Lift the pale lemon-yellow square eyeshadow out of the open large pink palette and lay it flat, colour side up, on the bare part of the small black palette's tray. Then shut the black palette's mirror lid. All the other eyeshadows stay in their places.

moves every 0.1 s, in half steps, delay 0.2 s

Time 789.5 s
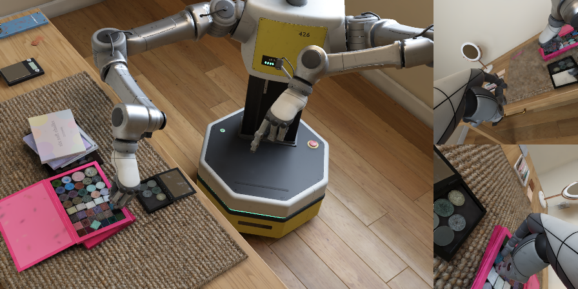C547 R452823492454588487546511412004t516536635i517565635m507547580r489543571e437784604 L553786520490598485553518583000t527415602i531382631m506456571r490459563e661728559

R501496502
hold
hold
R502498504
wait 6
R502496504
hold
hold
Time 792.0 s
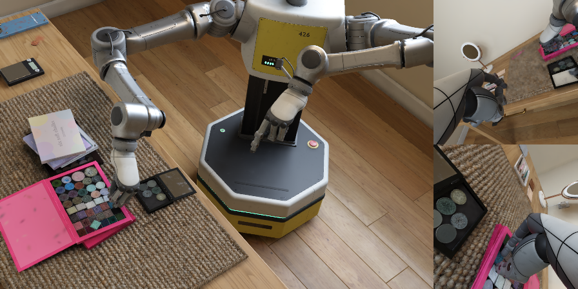C547 R452823493454588487546511412004t516536635i517565635m507547580r489543571e437783605 L553786520490598485553518583000t527415602i531382631m506456571r490459563e661728559

hold
hold
R501496502
hold
hold
R502498504
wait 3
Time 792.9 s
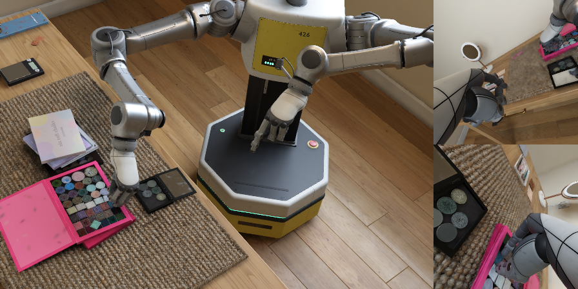C547 R451823493454588486546511412004t516536635i517565635m507547580r489543571e437783605 L553786520490598485553518583000t527415602i531382631m506456571r490459563e661728559

hold
R502496504
hold
hold
hold
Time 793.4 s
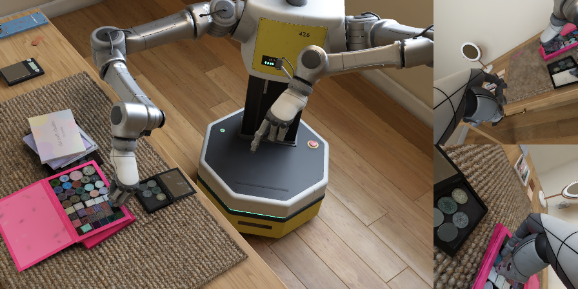C547 R451823494454588487546511412004t516536635i517565635m507547580r489543571e436783605 L553786520490598485553518583000t527415602i531382631m506456571r490459563e661728559

R501498502
hold
hold
hold
Ri500501501
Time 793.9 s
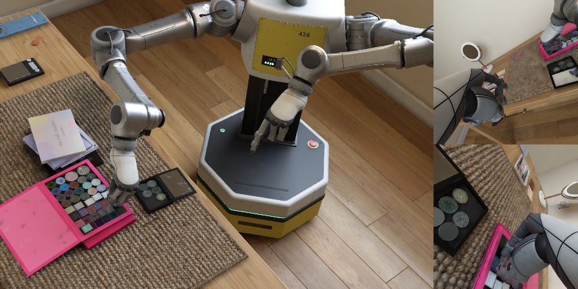C547 R451823494454588487546511412004t516536635i517565635m507547580r489543571e436783605 L553786520490598485553518583000t527415602i531382631m506456571r490459563e661728559

hold
hold
hold
hold
hold
